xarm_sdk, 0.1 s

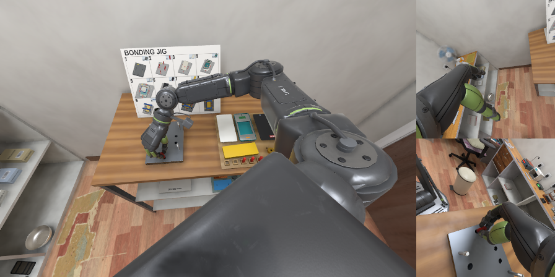R 410 -63 62, 0 -1 -100, -23 97 -1, 3, tips 15 38 124, 24 56 125, 6 56 126, -10 42 57, -22 42 51. L 402 370 478, 0 0 -100, -100 0 0, 96, tips 15 12 123, 21 -106 124, 4 -106 125, -13 -107 122, -28 -104 102. Base. Head -37 56. Camera 79 -41 581, 45 -33 -83, -60 -80 0
right.set_servo_cartesian([410.0, -63.4, 61.8, -179.7, -0.2, -166.8])
right.set_gripper_position(28)
right.move_thumb(15.2, 37.7, 124.3)
right.move_index(23.8, 55.7, 125.0)
right.move_middle(6.1, 56.1, 125.6)
right.move_ring(-10.4, 42.3, 56.7)
right.move_little(-22.0, 42.2, 51.3)
left.set_servo_cartesian([402.1, 369.7, 477.9, 179.8, 0.0, -90.0])
left.set_gripper_position(850)
left.move_thumb(15.1, 12.0, 123.1)
left.move_index(21.1, -105.6, 124.2)
left.move_middle(4.0, -106.2, 125.3)
left.move_ring(-12.5, -106.9, 121.5)
left.move_little(-28.1, -104.4, 102.2)
base.move(0.0, 0.0, 0.0)
head.move(-36.5, 56.2)

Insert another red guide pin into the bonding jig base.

right.set_servo_cartesian([411.2, -63.9, 57.8, -179.7, -0.2, -166.8])
right.set_gripper_position(0)
right.move_thumb(15.0, 45.6, 121.7)
right.move_index(22.8, 52.5, 124.4)
right.move_middle(5.8, 51.7, 123.6)
right.move_ring(-10.6, 42.5, 56.6)
right.move_little(-21.6, 42.2, 51.2)
left.set_servo_cartesian([402.1, 369.6, 477.9, 179.9, 0.0, -90.0])
